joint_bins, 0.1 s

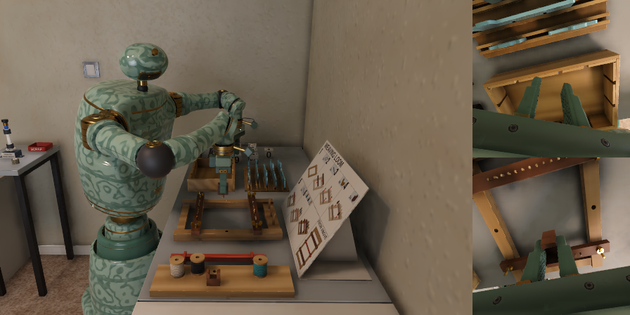R joints 101 35 -83 113 130 -119 101, 469 -125 135, -1 -1 -100, 30 -96 1, 17. L joints 99 66 -82 134 129 -115 -85, 396 262 128, 0 0 -100, -19 -98 0, 30. Torso joints 208. Base. Camera 797 -1134 602, -26 91 -32, 96 27 1

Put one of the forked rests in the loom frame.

129 112 125 123 126 130 138 0 127 128 128 128 127 128 128 70 129 128 128 128
